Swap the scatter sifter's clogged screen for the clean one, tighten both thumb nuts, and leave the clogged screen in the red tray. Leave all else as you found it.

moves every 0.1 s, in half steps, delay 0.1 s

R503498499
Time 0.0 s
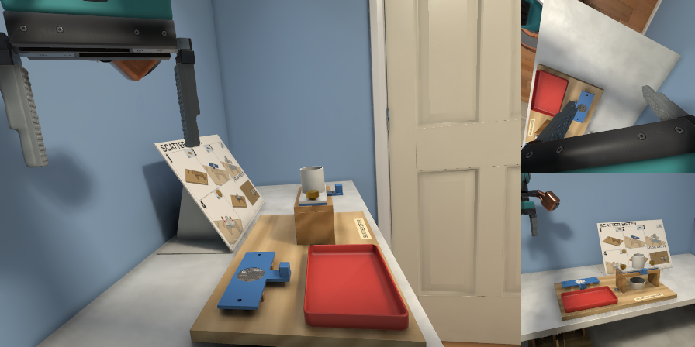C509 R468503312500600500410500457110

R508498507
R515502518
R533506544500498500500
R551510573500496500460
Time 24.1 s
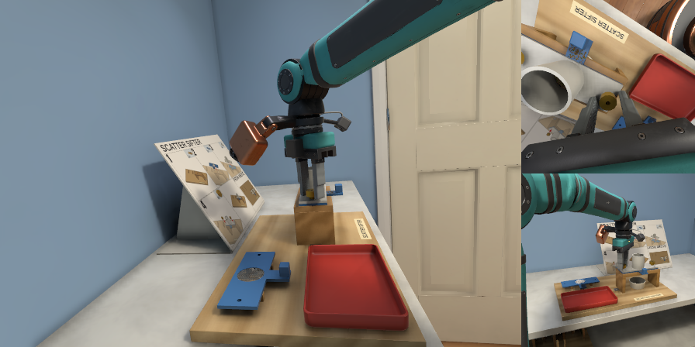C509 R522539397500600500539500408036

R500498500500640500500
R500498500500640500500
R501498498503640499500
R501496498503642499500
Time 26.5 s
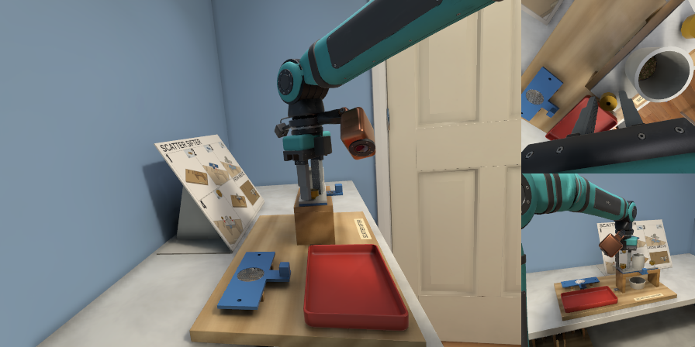C509 R522539397500600500568500573032

hold
R501498498500488500500
R501498498500448500500
R501498498500408500500
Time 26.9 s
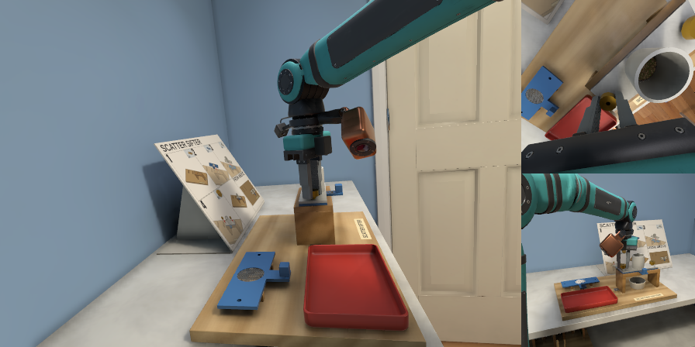C509 R522539397500600500565500576025

R501498498500380500500
R501498498500372500500
R501498498500368500500
R501498498500368500500
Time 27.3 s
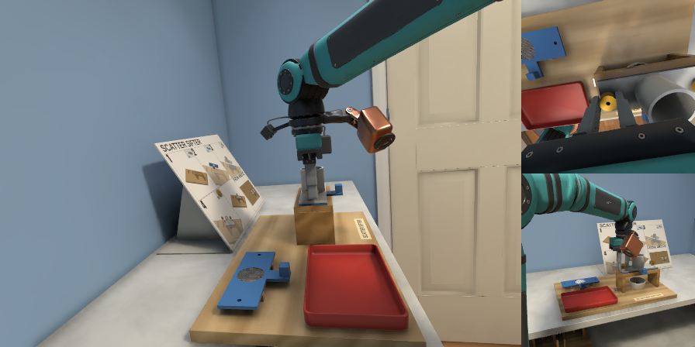C509 R522539397500600500504500600025

R501498498500368500500
R501498498500368500500
R501498498500368500500
R501498498500368500500
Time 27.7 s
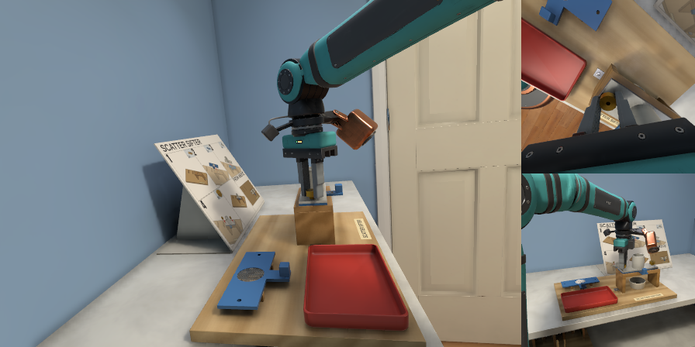C509 R522539397500600500433500575025

R501498498500368500500
R501498498500366500500
R501498498500366500500
R501498498500368500500
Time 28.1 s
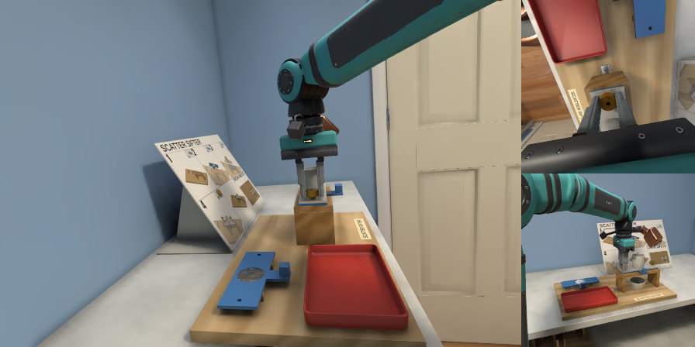C509 R522539397500600500400500507025

R501498498500368500500
R501498498500368500500
R501498498500368500500
R501498498500368500500
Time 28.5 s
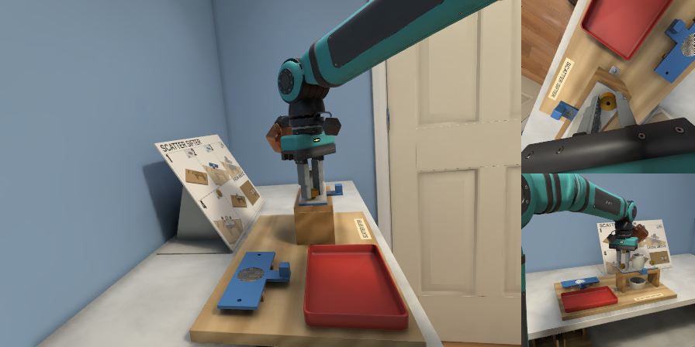C509 R522539397500600501424500435025

R501498498500368500500
R501498498500366500500
R501498498500366500500
R501498498500368500500
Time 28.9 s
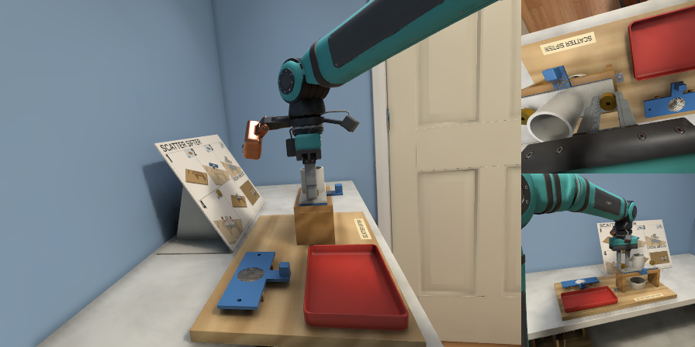C509 R522539397500600500491500400025

R501498498500368500500
R501496498500376500500
R501496498500400500500
R501494498500430500500
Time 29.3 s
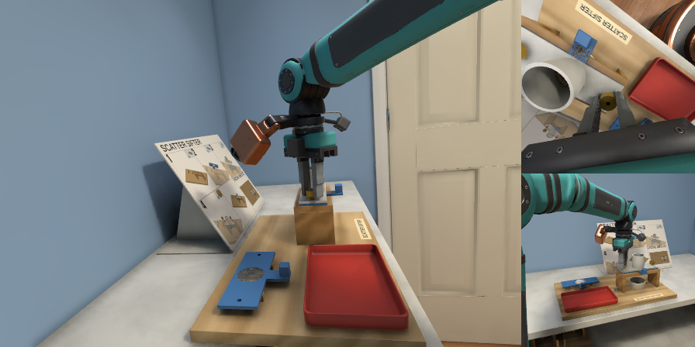C509 R522539397499600500561500421025

R501494498500462500500
hold
hold
hold
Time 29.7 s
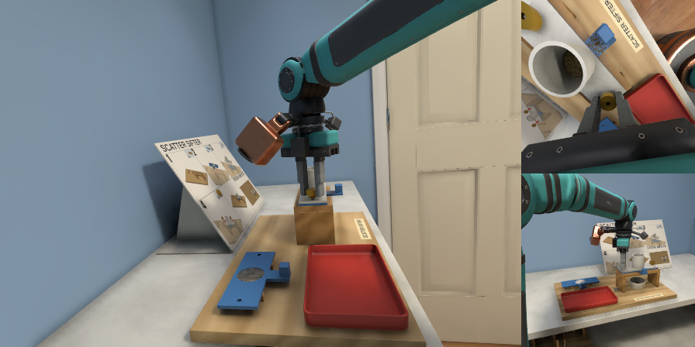C509 R522538397499600500578500437025

R501492498500502500500
R501486498500504500500
R501472498500510500500
R498464499500518500500
R485460503500526500500
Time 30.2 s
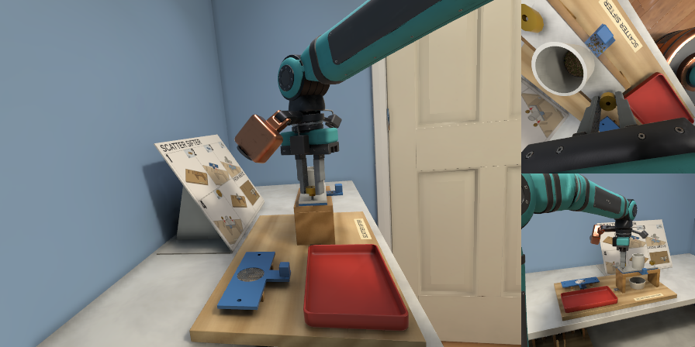C509 R522537397500600500576500436025

R465466505500530500500
R431478511500532500500
R402492515500534500500
R389510517500534500500
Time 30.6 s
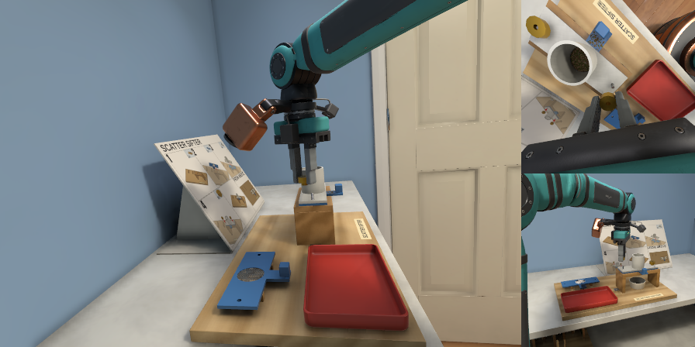C509 R517531398500600500565500424025

R392530517500534500500
R417562513500532500500
R442594509502528501500
R468618505501522503500
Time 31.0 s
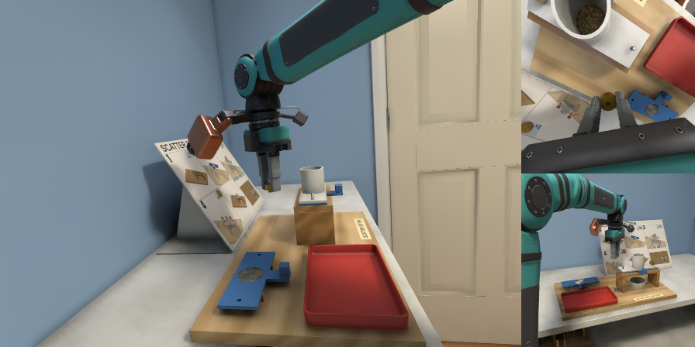C509 R499536401501600500549499413025

R485624503501514503500
R496610500
R500588500
R501556498
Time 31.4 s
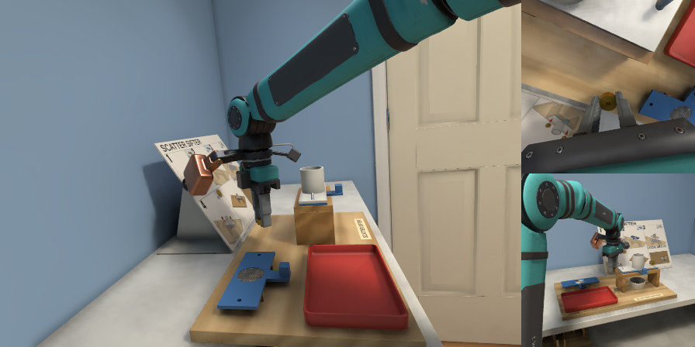C509 R494556402500600500539500408025

R503530499
R504512498
R503504499
hold
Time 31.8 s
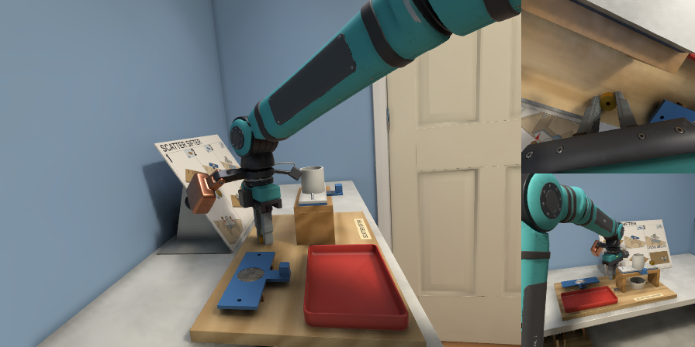C509 R494563402500600500539500408025

hold
R501500498500500500513
hold
hold
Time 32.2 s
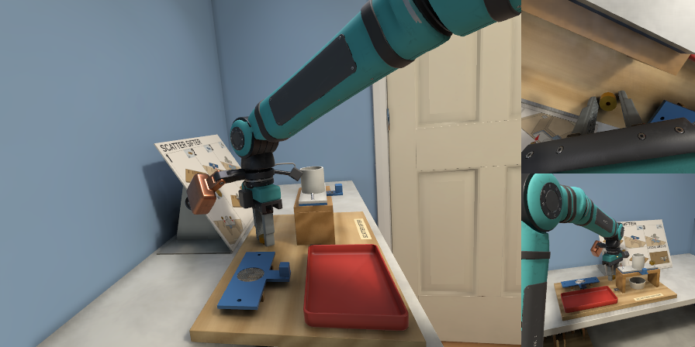C509 R494564402500600500539500408038

hold
R503488499
R503472499
R503452499500504500500
R501434498500510500500
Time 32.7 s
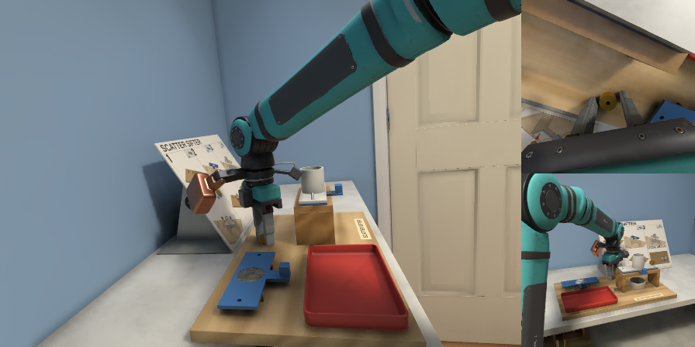C509 R494563402500600500539500408038

R503428499500520500500
R503434499500530500500
R504446498500540500500
R503454499500546500500
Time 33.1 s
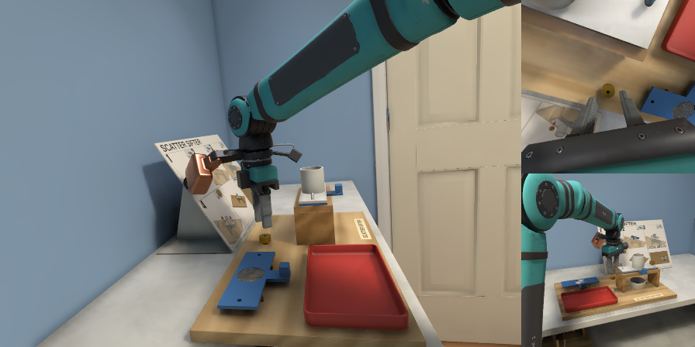C509 R495552402500600500530500405038

R503458499500548500500
R503458499500548500500
R504458498500548500500
R504458498500550500500
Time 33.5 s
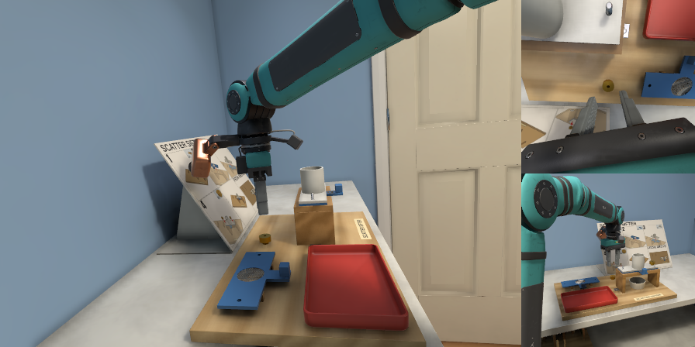C509 R495545402500600500504500400038

R504458498500550500500
R503458499500548500500
R506462501500548500500
R510466506501548498500
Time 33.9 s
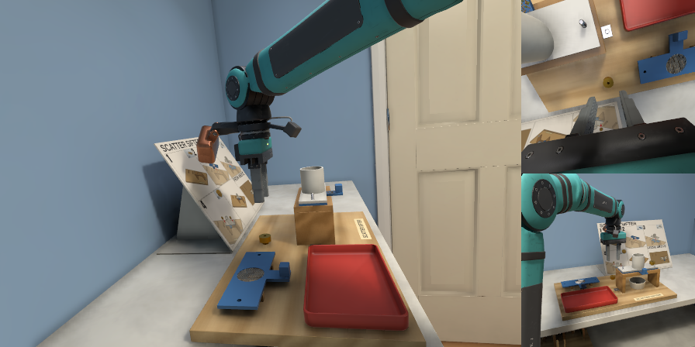C509 R495538402500600500475500403038

R516470512501548498500
R521474516500548500500
R525480521500548500500
R527482522502548501500
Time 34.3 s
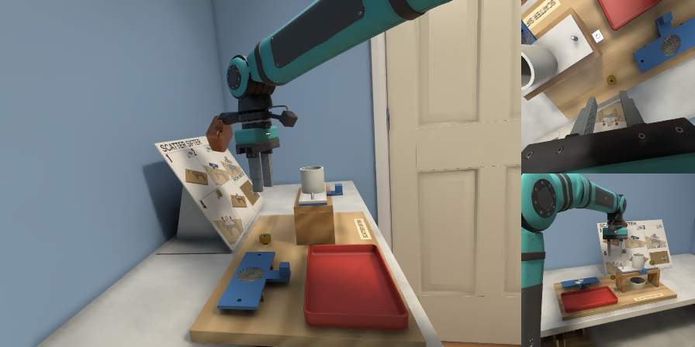C509 R497533403500600500449500414038

R528482523502548501500
R528482523500548500500
R528480523500550500500
R527482525501550498500
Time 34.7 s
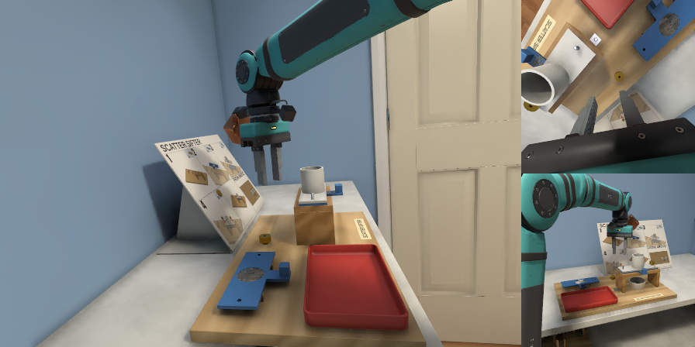C509 R501531407499600500427500432038

R528482523501548498500
R527482522501548498500
R527482522500548500500
R527482522500548500500
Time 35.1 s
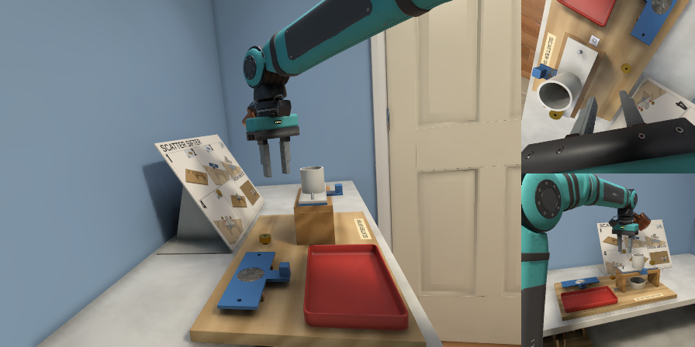C509 R505528412500600500411500455038

R528482523500548500500
R526482524500548500500
R526482524500548500500
R526482524500548500500
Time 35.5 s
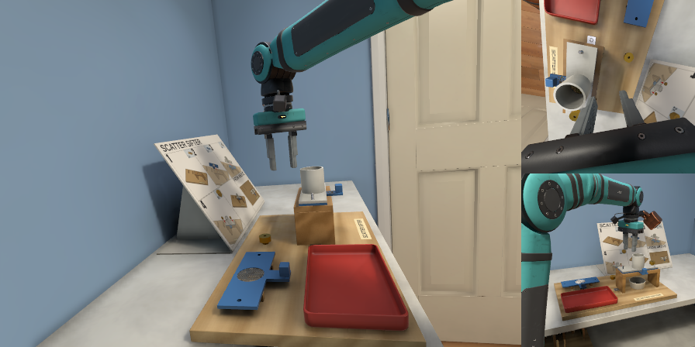C509 R510525416500600500402500482038

R528482523501548498500
R528480523501548498500
R528482523501548498500
R528484523500548500500
